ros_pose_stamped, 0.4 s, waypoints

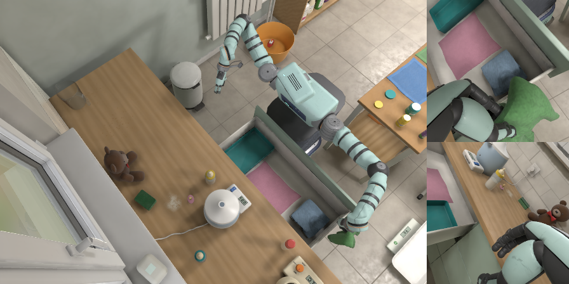R 416 -311 409, 0 0 -100, 92 40 0, 36, tips 13 15 104, 17 64 105, 3 64 106. L 437 625 327, -14 61 -78, -17 76 62, 5, tips 14 -23 105, 18 -40 105, 3 -41 107. Base. Camera 1020 364 1883, -23 -29 -93, -76 65 -1
right_pose: {position: {x: 0.4159, y: -0.3115, z: 0.4093}, orientation: {x: 0.550, y: 0.835, z: -0.001, w: 0.001}}
right_gripper: {position: 0.0361}
right_thumb: {thumb_x: 0.0126, thumb_y: 0.0150, thumb_z: 0.1042}
right_index: {index_x: 0.0174, index_y: 0.0636, index_z: 0.1050}
right_middle: {middle_x: 0.0032, middle_y: 0.0637, middle_z: 0.1056}
left_pose: {position: {x: 0.4374, y: 0.6248, z: 0.3272}, orientation: {x: 0.103, y: -0.939, z: -0.327, w: 0.039}}
left_gripper: {position: 0.0052}
left_thumb: {thumb_x: 0.0143, thumb_y: -0.0228, thumb_z: 0.1052}
left_index: {index_x: 0.0183, index_y: -0.0402, index_z: 0.1049}
left_middle: {middle_x: 0.0031, middle_y: -0.0409, middle_z: 0.1066}
base: {forward: 0.0000, left: 0.0000, turn_left: 0.000}

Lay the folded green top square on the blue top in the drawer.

right_pose: {position: {x: 0.4160, y: -0.3115, z: 0.4092}, orientation: {x: 0.550, y: 0.835, z: 0.000, w: 0.000}}
right_gripper: {position: 0.0360}
right_thumb: {thumb_x: 0.0126, thumb_y: 0.0151, thumb_z: 0.1042}
right_index: {index_x: 0.0179, index_y: 0.0637, index_z: 0.1051}
right_middle: {middle_x: 0.0033, middle_y: 0.0637, middle_z: 0.1056}
left_pose: {position: {x: 0.4366, y: 0.6477, z: 0.2895}, orientation: {x: 0.027, y: -0.942, z: -0.336, w: 0.013}}
left_gripper: {position: 0.0005}
left_thumb: {thumb_x: 0.0183, thumb_y: -0.0660, thumb_z: 0.0818}
left_index: {index_x: 0.0132, index_y: -0.0140, index_z: 0.0884}
left_middle: {middle_x: 0.0052, middle_y: -0.0249, middle_z: 0.0962}
